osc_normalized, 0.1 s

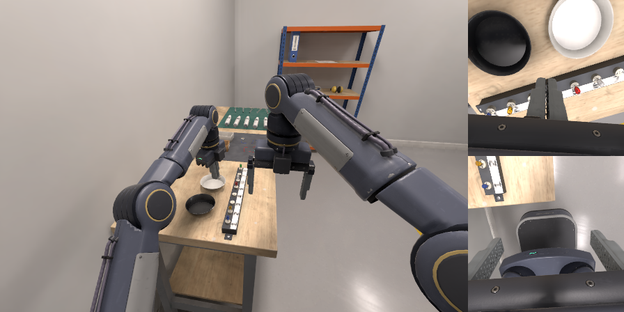R 444 -25 226, 0 0 -100, 0 -100 0, 110. L 639 177 116, 8 -10 -99, 92 -37 11, 2. Camera 62 15 529, 86 14 -49, 16 -99 0

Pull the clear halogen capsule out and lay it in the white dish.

[0.000, 0.000, 0.000, 0.000, 0.000, 0.000, -1.00, 0.060, 0.047, -0.025, 0.123, -0.062, -0.082, 0.99]
